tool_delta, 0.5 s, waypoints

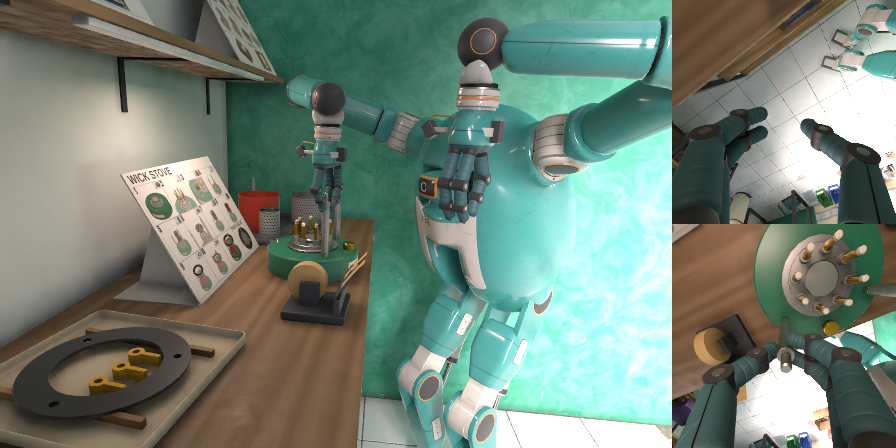R -17 196 977, 0 100 0, 47 0 88, 7, tips 0 -13 145, 12 10 145, -12 11 146. L 203 129 644, -1 100 -1, 67 1 74, 35, tips 0 27 145, 12 -25 146, -12 -25 147. Base. Camera 386, 1 24 97, 100 -4 0

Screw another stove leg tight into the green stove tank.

R501501499500500618493t500522488i500485493m500482491 L500500500500500500501t500500500i500501500m500500500
